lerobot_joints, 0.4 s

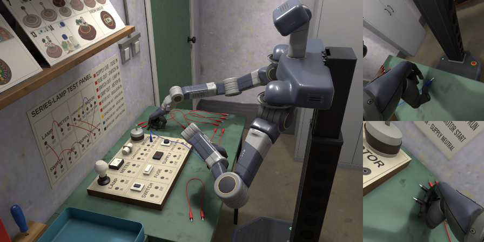R joints 22 62 -70 55 40 -54 27, 686 -140 -5, 0 1 -100, 99 11 0, 0, tips 18 36 105, 19 56 106, 6 44 69, -9 40 61, -21 40 55. L joints 62 59 -94 109 95 -89 -80, 300 137 24, 2 -1 -100, 61 79 0, 10, tips 17 -29 106, 18 -65 107, 7 -44 74, -10 -40 66, -21 -39 60. Torso joints 575. Base. Camera 78 1194 874, 29 -82 -50, -95 -30 -5
{"right_j1.pos": 22.2, "right_j2.pos": 61.7, "right_j3.pos": -69.9, "right_j4.pos": 55.2, "right_j5.pos": 40.2, "right_j6.pos": -54.3, "right_j7.pos": 27.1, "right_grip.pos": 0, "right_thumb_x.pos": 17.7, "right_thumb_y.pos": 35.8, "right_thumb_z.pos": 104.8, "right_index_x.pos": 18.7, "right_index_y.pos": 56.2, "right_index_z.pos": 106.5, "right_middle_x.pos": 6.2, "right_middle_y.pos": 43.9, "right_middle_z.pos": 69.3, "right_ring_x.pos": -9.4, "right_ring_y.pos": 40.2, "right_ring_z.pos": 61.0, "right_little_x.pos": -20.7, "right_little_y.pos": 39.5, "right_little_z.pos": 54.9, "left_j1.pos": 62.1, "left_j2.pos": 58.5, "left_j3.pos": -94.5, "left_j4.pos": 108.8, "left_j5.pos": 94.9, "left_j6.pos": -88.9, "left_j7.pos": -80.4, "left_grip.pos": 10, "left_thumb_x.pos": 17.5, "left_thumb_y.pos": -29.5, "left_thumb_z.pos": 106.2, "left_index_x.pos": 17.6, "left_index_y.pos": -64.8, "left_index_z.pos": 107.4, "left_middle_x.pos": 6.5, "left_middle_y.pos": -43.6, "left_middle_z.pos": 73.6, "left_ring_x.pos": -9.9, "left_ring_y.pos": -40.2, "left_ring_z.pos": 65.9, "left_little_x.pos": -21.2, "left_little_y.pos": -38.9, "left_little_z.pos": 59.5, "t1.pos": 575.5, "forward.pos": 0.0, "left.pos": 0.0, "turn_left.pos": 0.0}

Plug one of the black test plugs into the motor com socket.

{"right_j1.pos": 21.7, "right_j2.pos": 65.7, "right_j3.pos": -69.9, "right_j4.pos": 57.8, "right_j5.pos": 42.4, "right_j6.pos": -59.0, "right_j7.pos": 25.9, "right_grip.pos": 0, "right_thumb_x.pos": 19.8, "right_thumb_y.pos": 49.0, "right_thumb_z.pos": 98.1, "right_index_x.pos": 21.7, "right_index_y.pos": 43.4, "right_index_z.pos": 99.2, "right_middle_x.pos": 6.2, "right_middle_y.pos": 44.0, "right_middle_z.pos": 64.5, "right_ring_x.pos": -9.5, "right_ring_y.pos": 41.0, "right_ring_z.pos": 56.7, "right_little_x.pos": -21.0, "right_little_y.pos": 40.3, "right_little_z.pos": 51.7, "left_j1.pos": 62.1, "left_j2.pos": 58.6, "left_j3.pos": -94.4, "left_j4.pos": 108.9, "left_j5.pos": 95.0, "left_j6.pos": -88.9, "left_j7.pos": -80.3, "left_grip.pos": 10, "left_thumb_x.pos": 17.5, "left_thumb_y.pos": -28.9, "left_thumb_z.pos": 106.7, "left_index_x.pos": 17.5, "left_index_y.pos": -64.7, "left_index_z.pos": 107.3, "left_middle_x.pos": 6.5, "left_middle_y.pos": -43.7, "left_middle_z.pos": 73.8, "left_ring_x.pos": -9.9, "left_ring_y.pos": -40.2, "left_ring_z.pos": 65.7, "left_little_x.pos": -21.3, "left_little_y.pos": -39.3, "left_little_z.pos": 59.1, "t1.pos": 574.9, "forward.pos": -0.2, "left.pos": 0.0, "turn_left.pos": 0.0}
